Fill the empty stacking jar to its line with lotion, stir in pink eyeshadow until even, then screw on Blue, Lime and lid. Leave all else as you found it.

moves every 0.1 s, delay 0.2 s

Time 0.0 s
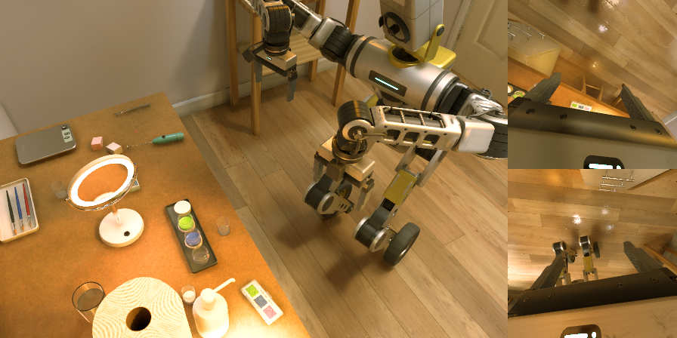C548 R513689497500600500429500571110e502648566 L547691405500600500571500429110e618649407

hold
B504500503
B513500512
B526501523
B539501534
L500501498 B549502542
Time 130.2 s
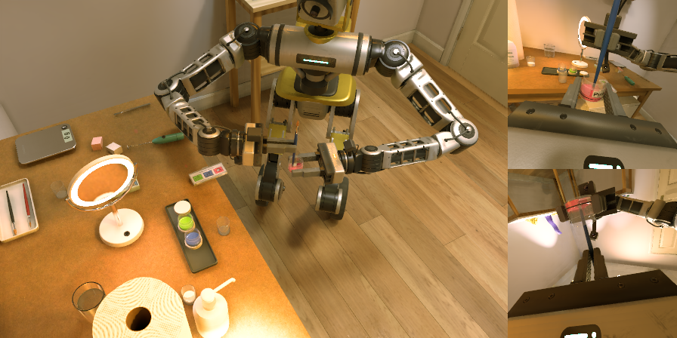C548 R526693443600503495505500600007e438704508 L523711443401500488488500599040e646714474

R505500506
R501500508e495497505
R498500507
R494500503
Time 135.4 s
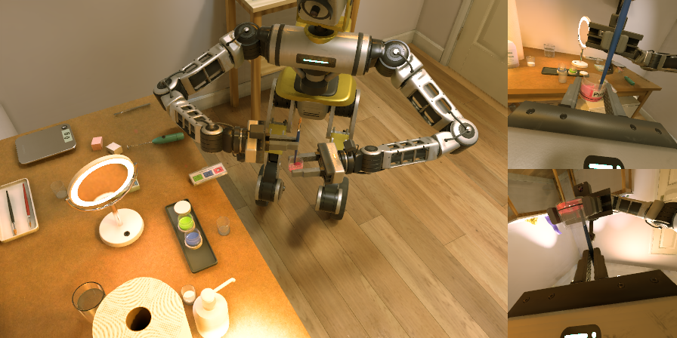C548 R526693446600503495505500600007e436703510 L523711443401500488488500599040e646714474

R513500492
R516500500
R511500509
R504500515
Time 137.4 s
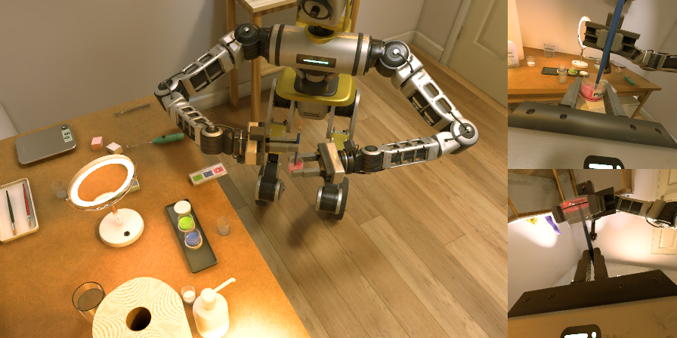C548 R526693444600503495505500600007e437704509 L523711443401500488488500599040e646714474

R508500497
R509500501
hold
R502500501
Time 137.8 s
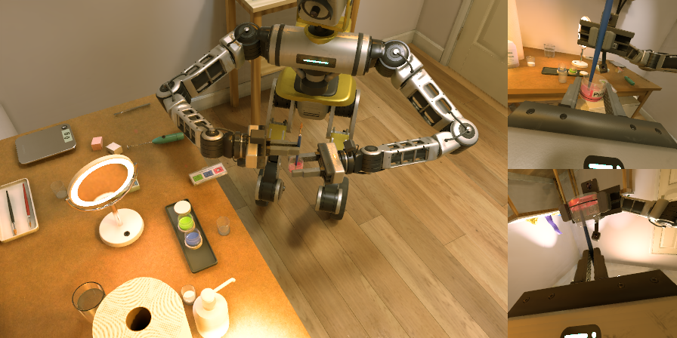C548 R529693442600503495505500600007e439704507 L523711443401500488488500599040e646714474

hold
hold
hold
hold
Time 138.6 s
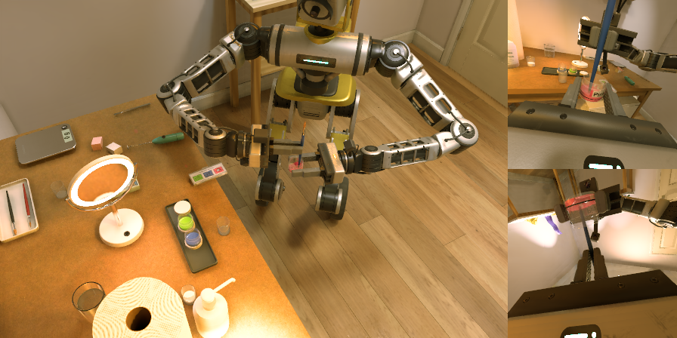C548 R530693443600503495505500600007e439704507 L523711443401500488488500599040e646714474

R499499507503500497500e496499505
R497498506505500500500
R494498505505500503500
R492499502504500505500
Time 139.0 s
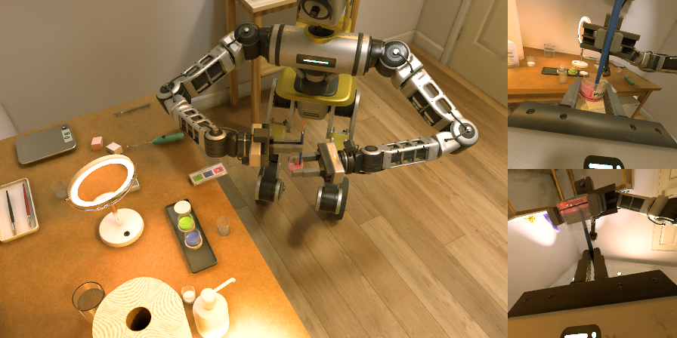C548 R529693446600500495505496600007e437704509 L523711443401500488488500599040e646714474

R492499499501500507500
R493498496497499507500
R495499494494499505500
R498500493492500503500
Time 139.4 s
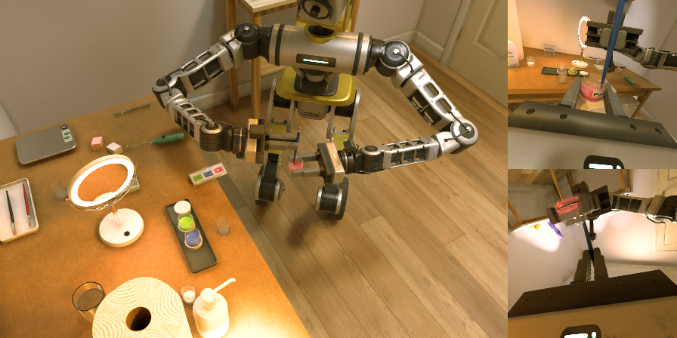C548 R526692445599509495505495600007e436699510 L523711443401500488488500599040e646714474

R501500492492500499500
R504499492493500496500
R507500495495500494500
R508500498497500492500 L500500501
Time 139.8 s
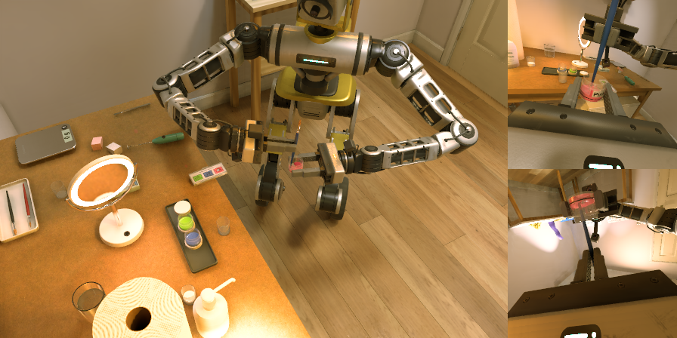C548 R526692442600508495505506600007e438701508 L523711443401500488488500599040e646714474

R508500501501500492500
R507500503504500493500
R505499506506500494500
R503499508507500497500
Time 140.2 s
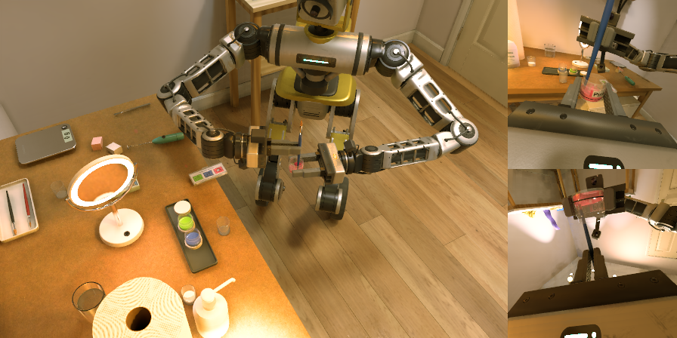C548 R529692442600499495505506600007e440706507 L523711443401500488488500599040e646714474

R500500508508499501500
R496500507507499504500
R493501505505500506500
R492501503502500508500
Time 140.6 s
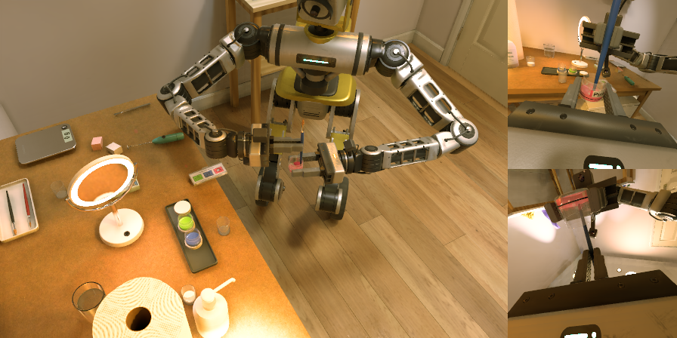C548 R530692445600497495505495600007e438705509 L523711444401500488488500599040e646714474

R492500499499499508500
R493500496496499507500
R496501493494500505500
R498501493493500503500
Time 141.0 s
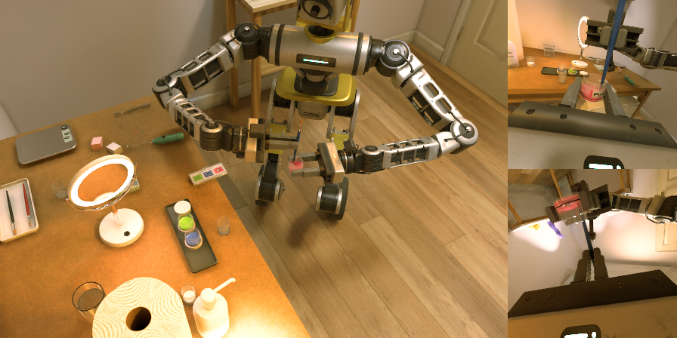C548 R526692445600509495505495600007e436700510 L523711444401500488488500599040e646714474

R501501492492500499500
R503501492492500496500
R506501495495500494500
R508500497498500492500
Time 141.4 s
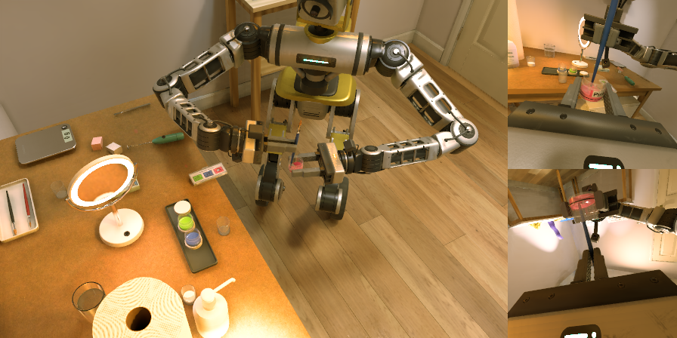C548 R526693442600508495505506600007e438702508 L523711443401500488488500599040e646714474

R508500501501500492500
R506500503504500493500
R505499506506500495500
R503500508507500497500
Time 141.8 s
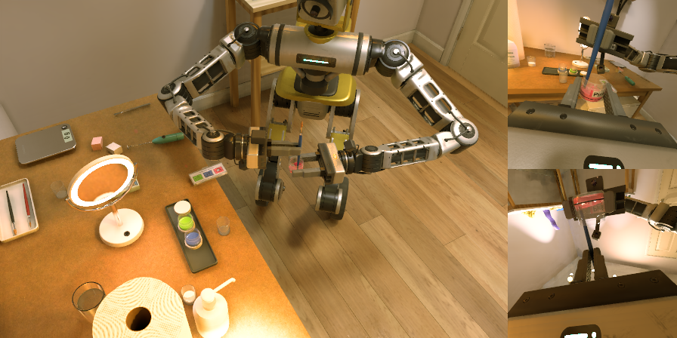C548 R529693442600497495506505600007e440707507 L523711443401500488488500599040e646714474

R500501509508500501500
R496501507508499504500e492488504
R494500505505499506500e492484503
R492500502502499508500
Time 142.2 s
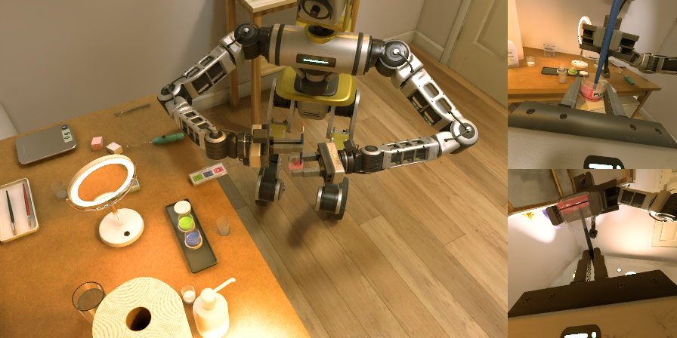C548 R530693445600497494506495600007e438705510 L523711444401500488488500599040e646714474

R492500499499500508500
R493501496496500507500
R495501494494500505500
R498500492492499503500
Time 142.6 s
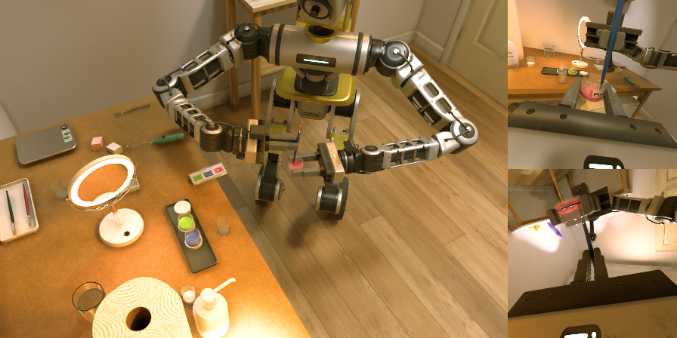C548 R526693445599509495506495600007e436700510 L523711444401500488488500599040e646714474

R501500492492499499500
R504500493493500496500
R506500495495500494500
R508500497497500492500
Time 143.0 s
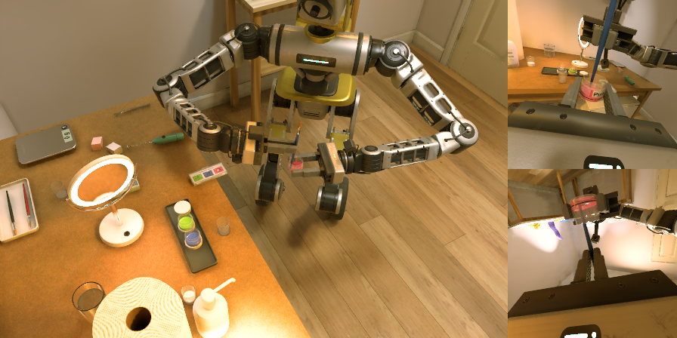C548 R526693443599509495505505600007e438701508 L523711443401500488488500599040e646714474

R507500501501500492500
R506500504504500492500
R506499506506500494500
R503500508508500498500
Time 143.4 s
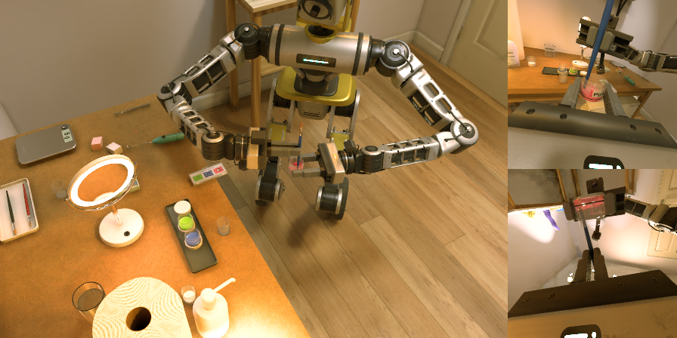C548 R529693442600498495505506600007e440707508 L523711443401500488488500599040e646714474

R499500508508499501500
R496500507507499504500
R494500505504500506500
R493500502501500508500
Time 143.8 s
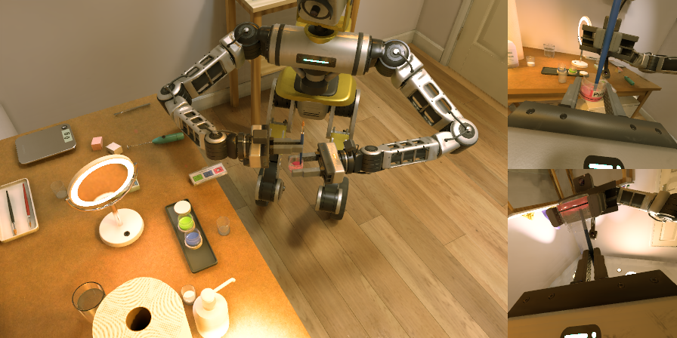C548 R529693445600498495505493600007e438705510 L523711444401500488488500599040e646714474

R491500497497499508500
R492501493494499507500
R497501491492500503500
R503500490492500498500
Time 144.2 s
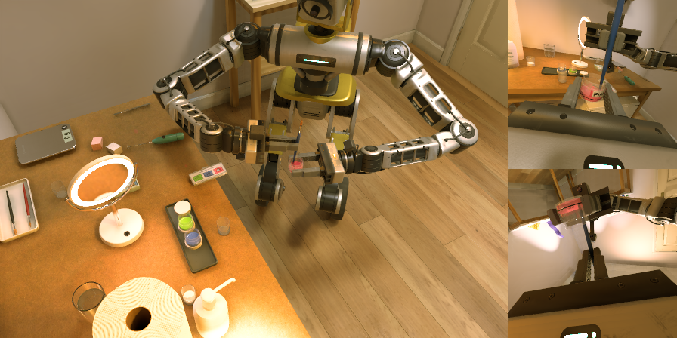C548 R526693445600509495505497600007e437701509 L523711444401500488488500599040e646714474

R507500493495500494500
R509499497498500492500
R506499500
R503500500500500498500
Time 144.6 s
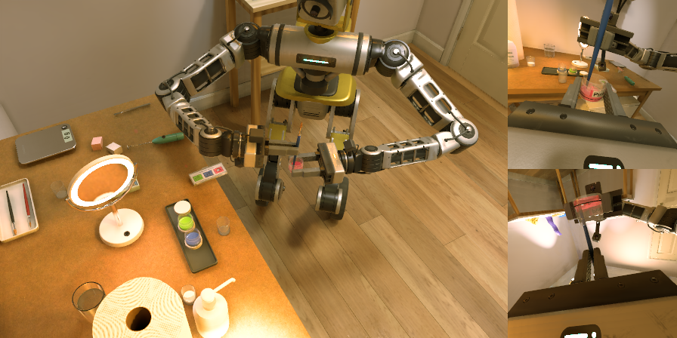C548 R528693442600502495505505600007e440705507 L523711443401500488488500599040e646714474

hold
hold
hold
R502500504503500499500
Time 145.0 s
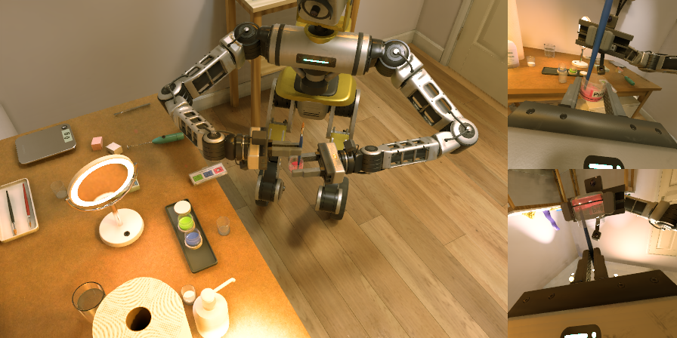C548 R529693442600500495505505600007e440705507 L523711443401500488488500599040e646714474

R504500508506500498500
R501500510506500500500
R495500509505500503500
R491500505502500505500
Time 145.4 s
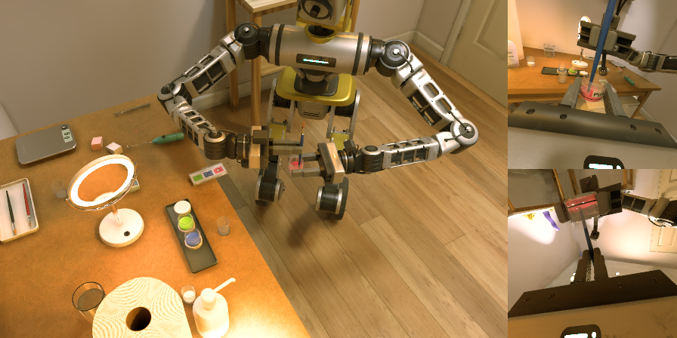C548 R530693445600499495505498600007e439705509 L523711444401500488488500599040e646714474

R491500500499500505500e494489503
R493500494497500504500e498491499
R496500491496500502500
R502500491497499499500
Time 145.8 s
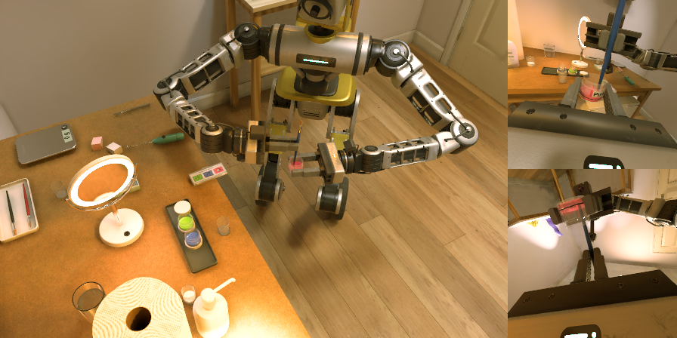C548 R526693445600505494506498600007e436701510 L523711444401500488488500599040e646714474

R506500493498500497500
R509500498499500496500
R509500503500500497500
R505500507502500498500
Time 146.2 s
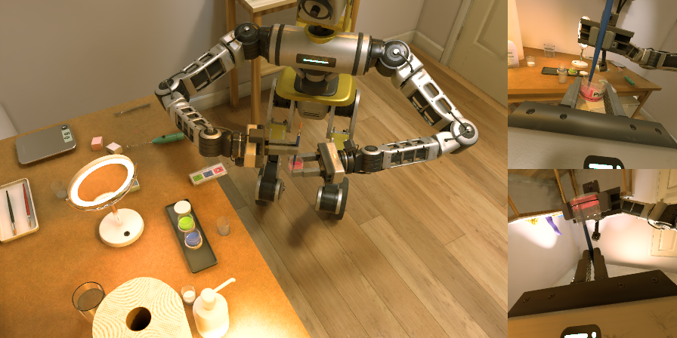C548 R528693442600502495505502600007e439703507 L523711443401500488488500599040e646714474

R500500508503500500500
R496500507502500501500
R494500504501500502500
R493500500500500502500
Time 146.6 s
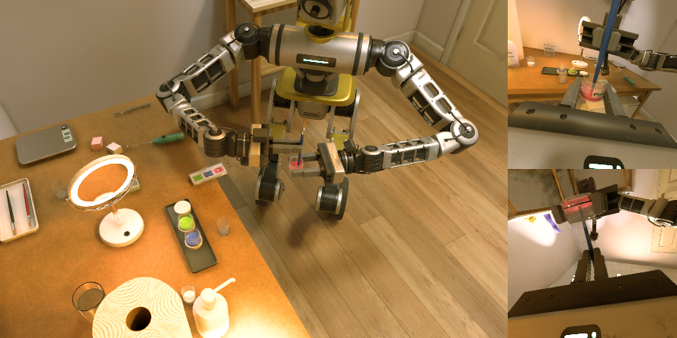C548 R529693445600502495505499600007e438704509 L523711443401500488488500599040e646714474

R494500496499500502500
R497500494498500501500
R501500493
R504500495499500499500
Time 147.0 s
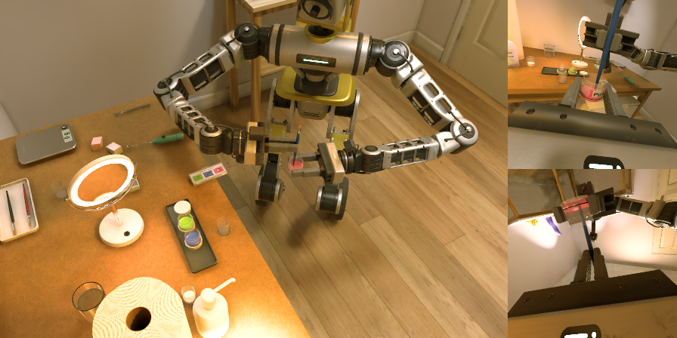C548 R526693444600504495505500600007e437703509 L523711443401500488488500599040e646714474

R506499499500500498500
R505500502
R503500504
R500500504501500500500
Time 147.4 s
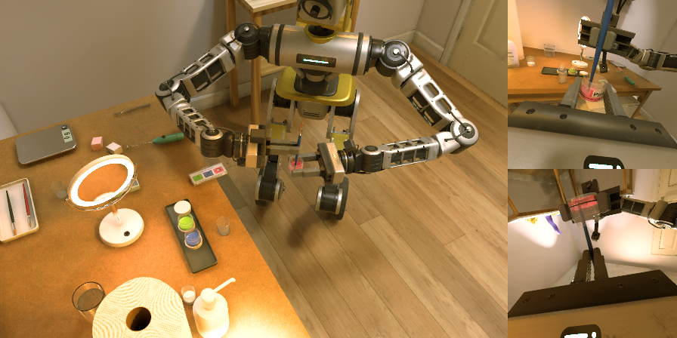C548 R528693443600502495505501600007e439704508 L523711443401500488488500599040e646714474

R498500504
R497500502
R497500500
R498500498
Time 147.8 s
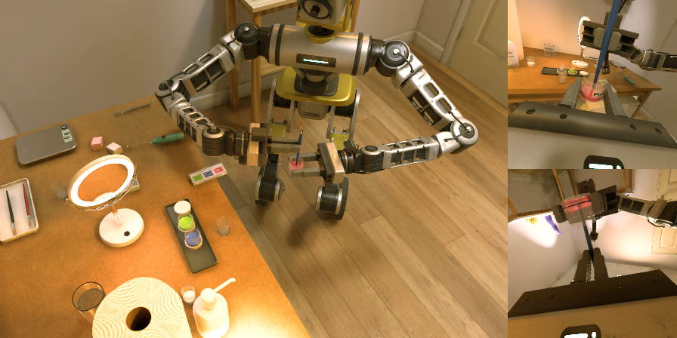C548 R528693445600502495505500600007e438704509 L523711443401500488488500599040e646714474

R500500497
hold
R501500500
hold
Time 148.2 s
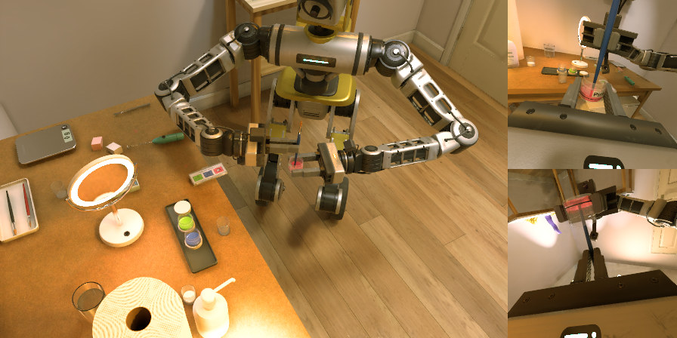C548 R527693444600502495505500600007e438703509 L523711443401500488488500599040e646714474

hold
hold
R502493500
R504488500
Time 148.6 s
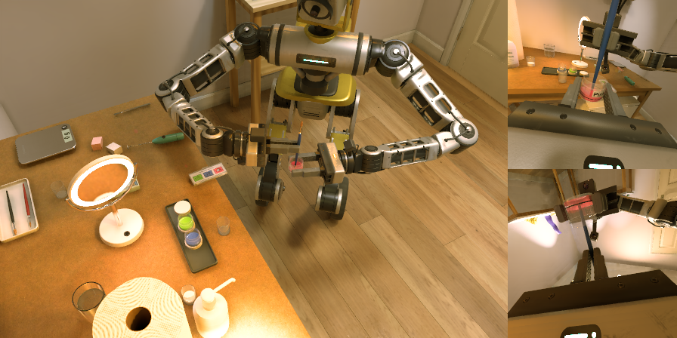C548 R528693444600502495505500600007e438703509 L523711443401500488488500599040e646714474

R506490501500500497500
R506498501500500494500
R504507501501500495500
R501511500
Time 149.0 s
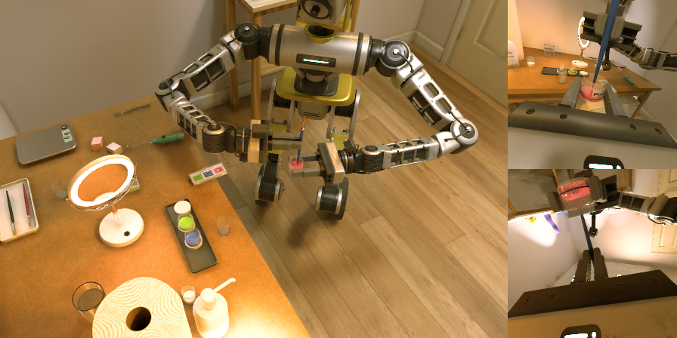C548 R530689444600500495505499600007e439704508 L523711443401500488488500599040e646714474

R497508499499500502500
R495504498499500505500
R492501498499500506500
R491500498499500505500
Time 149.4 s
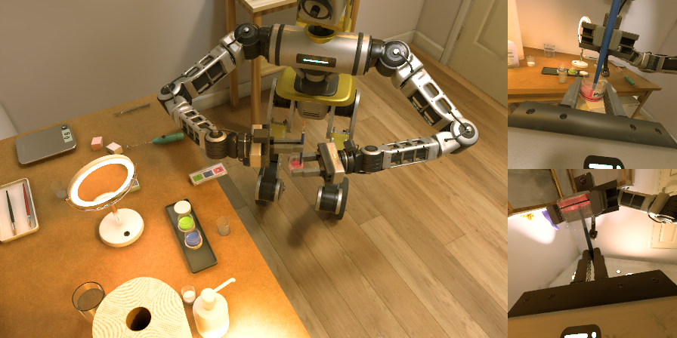C548 R529693444600500495505500600007e439705508 L523711443401500488488500599040e646714474

R492500498499500505500
R494499499499500505500
R498493500499500502500e497490500
R503488501501500497500
